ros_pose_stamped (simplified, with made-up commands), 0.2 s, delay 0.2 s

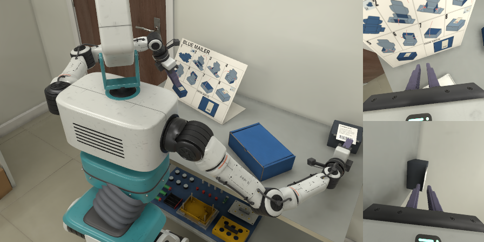R 602 -691 78, 97 -20 -10, 10 0 99, 24. L 606 95 159, 36 -21 -91, -50 -87 0, 20. Base. Camera -577 -503 951, 71 34 -61, 44 -90 1
right_pose: {position: {x: 0.6020, y: -0.6906, z: 0.0782}, orientation: {x: 0.570, y: 0.474, z: 0.418, w: 0.526}}
right_gripper: {position: 0.0240}
left_pose: {position: {x: 0.6063, y: 0.0945, z: 0.1586}, orientation: {x: 0.944, y: -0.252, z: 0.206, w: 0.057}}
left_gripper: {position: 0.0203}
base: {forward: 0.0000, left: 0.0000, turn_left: 0.000}

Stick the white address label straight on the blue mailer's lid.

right_pose: {position: {x: 0.6219, y: -0.6943, z: 0.0749}, orientation: {x: 0.572, y: 0.474, z: 0.416, w: 0.525}}
left_pose: {position: {x: 0.6061, y: 0.0945, z: 0.1588}, orientation: {x: 0.944, y: -0.252, z: 0.206, w: 0.057}}
base: {forward: -0.0001, left: 0.0000, turn_left: -0.001}
